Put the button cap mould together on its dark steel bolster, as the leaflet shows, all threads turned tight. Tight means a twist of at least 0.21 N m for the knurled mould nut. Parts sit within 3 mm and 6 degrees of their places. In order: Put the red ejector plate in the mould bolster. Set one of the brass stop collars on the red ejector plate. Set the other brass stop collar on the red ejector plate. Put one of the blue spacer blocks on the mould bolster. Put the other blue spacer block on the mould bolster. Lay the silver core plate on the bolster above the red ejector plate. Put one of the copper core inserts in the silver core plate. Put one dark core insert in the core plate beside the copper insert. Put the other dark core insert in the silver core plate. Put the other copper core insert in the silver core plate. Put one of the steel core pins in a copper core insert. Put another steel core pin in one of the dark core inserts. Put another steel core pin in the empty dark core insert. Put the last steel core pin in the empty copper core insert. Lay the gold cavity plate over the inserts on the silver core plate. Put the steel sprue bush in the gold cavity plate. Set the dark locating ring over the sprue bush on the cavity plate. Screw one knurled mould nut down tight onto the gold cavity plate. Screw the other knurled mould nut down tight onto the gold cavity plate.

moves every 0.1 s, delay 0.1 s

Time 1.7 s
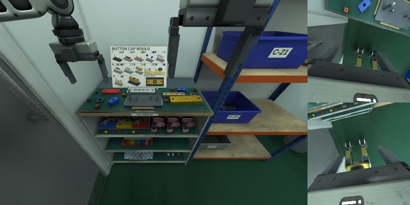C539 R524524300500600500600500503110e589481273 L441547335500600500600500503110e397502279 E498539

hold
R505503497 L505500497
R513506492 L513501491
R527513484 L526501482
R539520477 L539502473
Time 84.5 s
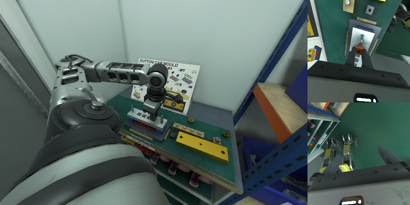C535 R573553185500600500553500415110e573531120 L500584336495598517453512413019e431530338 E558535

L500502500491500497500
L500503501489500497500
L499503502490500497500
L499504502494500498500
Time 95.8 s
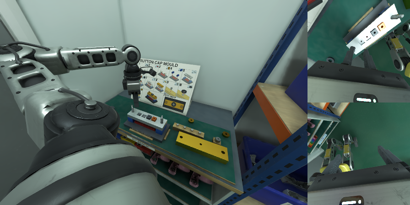C535 R573553185500600500553500415110e573531120 L477574350500600500523499403030e412519317 E558535

L459507523500449501505e492491482
L459511524500450501500
L459515524500450500500
L459517523501450500500
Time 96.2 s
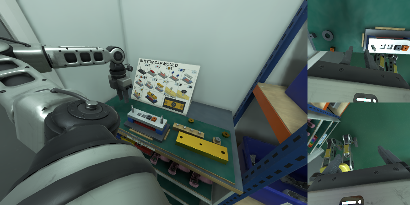C535 R573553185500600500553500415110e573531120 L459577360500600499584500446035e408516309 E558535

L460517523501450501500
L459517523500449501500
L460518523500449500500e501504505
L459518523501450500500
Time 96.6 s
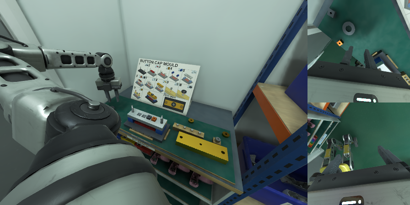C535 R573553185500600500553500415110e573531120 L442584370500600499598500518035e408513308 E558535

L460517524501450500500
L460516523500450500500
L462515522500453501500
L471511517500464501500
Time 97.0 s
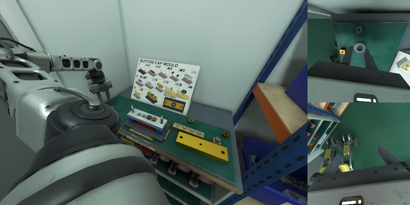C535 R573553185500600500553500415110e573531120 L424592380501600500559500581035e410516313 E558535

L482506511501477500500
L491503505501489500500
hold
hold
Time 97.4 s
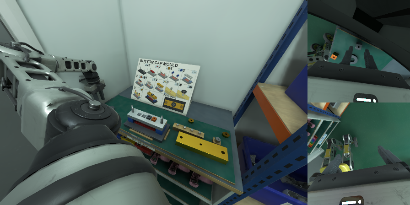C535 R573553185500600500553500415110e573531120 L415595385500600500524500597035e412518317 E558535

L501500500500500500500
hold
L500501500
L500508499
L501516500
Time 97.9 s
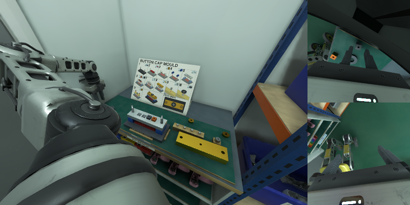C535 R573553185500600500553500415110e573531120 L415595386500600500523500597035e412518317 E558535

L501515500
L500510500
L500506500
L500505500
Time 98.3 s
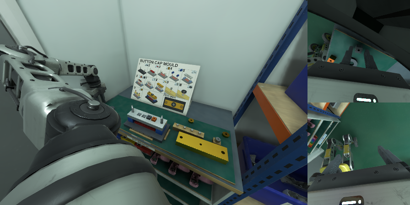C535 R573553185500600500553500415110e573531120 L415601385500600500523500597035e412520318 E558535

L500504500
hold
hold
L500499500500500500466
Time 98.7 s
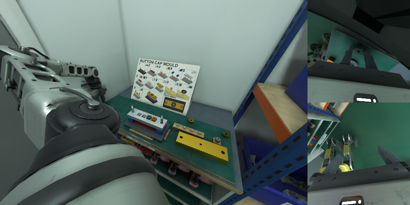C535 R573553185500600500553500415110e573531120 L415602385500600500523500597035e413521318 E558535

hold
L500500500
hold
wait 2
L500487500
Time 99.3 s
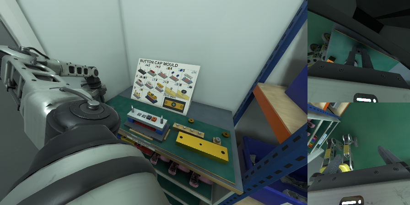C535 R573553185500600500553500415110e573531120 L415602385500600500523500597019e413521318 E558535

L501471500
L504452497
L510441493
L524442485500502500500
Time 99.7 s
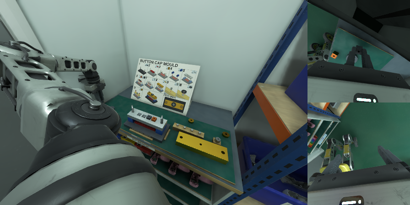C535 R573553185500600500553500415110e573531120 L416591385500600500523500597019e412517315 E558535

L540453477500504500500
L552472470499506500500
L558489466499506500500
L561498464499506500500e499494492
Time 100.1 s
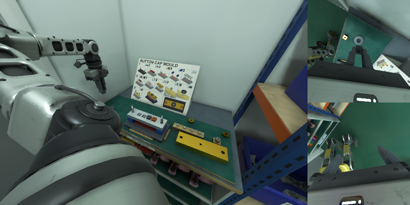C535 R573553185500600500553500415110e573531120 L431571376500600501529500596019e410507307 E558535

L561500464500506499500
L562501464500507499500
L562502464499507498500
L563502464500506496500
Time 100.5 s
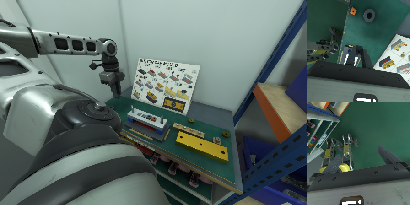C535 R573553185500600500553500415110e573531120 L457570361499600501538499593019e411504306 E558535

L562504465501506493500
L553516470502505492500
L541527477502504491500
L525528487502502491500
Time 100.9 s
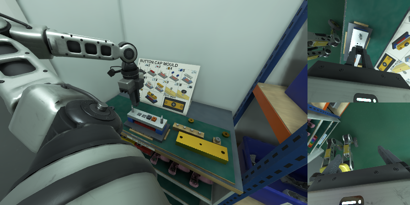C535 R573553185500600500553500415110e573531120 L481573346506600503545495589019e414505313 E558535

L511522495502501492500
L503512499
hold
hold
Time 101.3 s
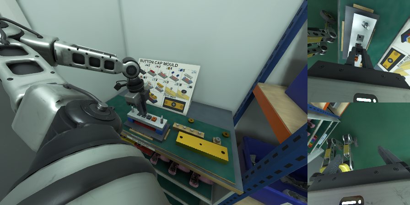C535 R573553185500600500553500415110e573531120 L488582343516599505546488588019e415507314 E558535

hold
L500502500
L500505500
L500506500
L500505500
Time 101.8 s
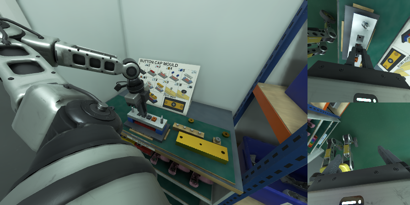C535 R573553185500600500553500415110e573531120 L488583343516599505546488588019e415507315 E558535

L498503499
L497501499
L498500499499500504500e502504506
L500502500497500509500
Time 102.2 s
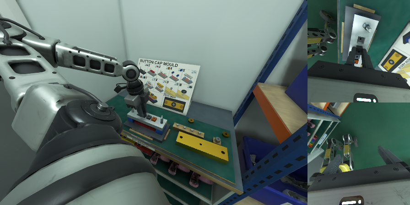C535 R573553185500600500553500415110e573531120 L487585343516599505546488588019e415507315 E558535

L501503501496500511500
L502504501497500510500
L502504500498500506500
L501505500
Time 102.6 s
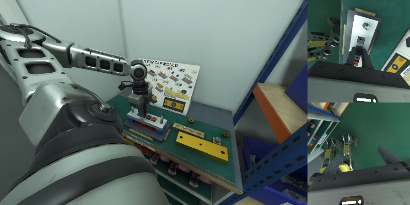C535 R573553185500600500553500415110e573531120 L488586343502600501547498588019e420511323 E558535

hold
hold
L501507500
L501510500
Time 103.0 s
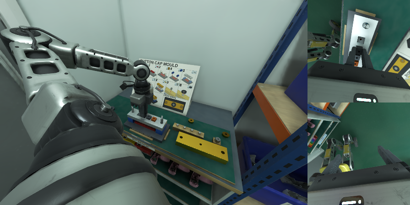C535 R573553185500600500553500415110e573531120 L488586343500600500547500588019e421511325 E558535

L500512500
L500514500
hold
hold
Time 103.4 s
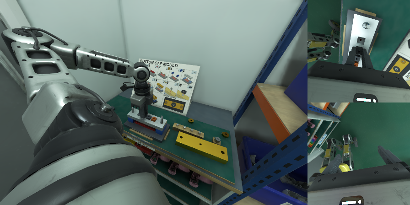C535 R573554185500600500553500415110e573531121 L488588344500600501547499588019e421512325 E558535

L500506500
L500502500
L500501500
hold
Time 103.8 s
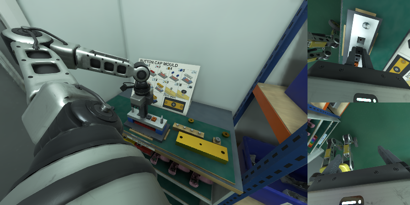C535 R573553185500600500553500415110e573531120 L488587343500600500547500588019e421512325 E558535

hold
L500501500500500500510
hold
hold
hold
